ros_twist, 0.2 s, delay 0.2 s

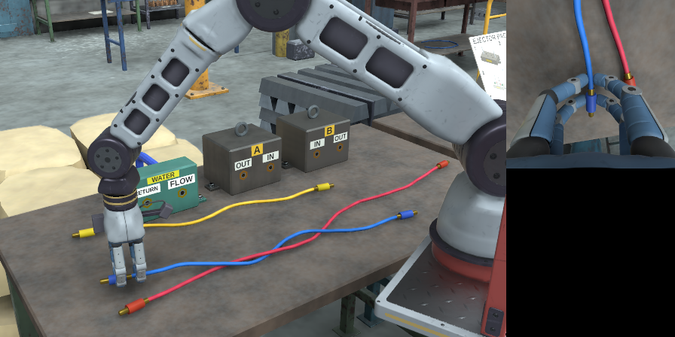R 801 298 872, 1 0 -100, -82 58 -1, 4, tips 19 -10 147, 18 11 147, -18 14 146, -18 -13 146. Camera 86 911 1490, 52 -75 -40, -82 -57 -1

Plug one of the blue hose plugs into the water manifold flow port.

twist: {linear: {x: 0.018, y: -0.217, z: 0.025}, angular: {x: 0.00, y: 0.04, z: -1.06}}
gripper: {position: 0.000}
thumb: {thumb_x: 0.000, thumb_y: 0.000, thumb_z: 0.000}
index: {index_x: 0.000, index_y: 0.000, index_z: 0.000}
middle: {middle_x: 0.000, middle_y: 0.000, middle_z: 0.000}
ring: {ring_x: 0.000, ring_y: 0.000, ring_z: 0.000}
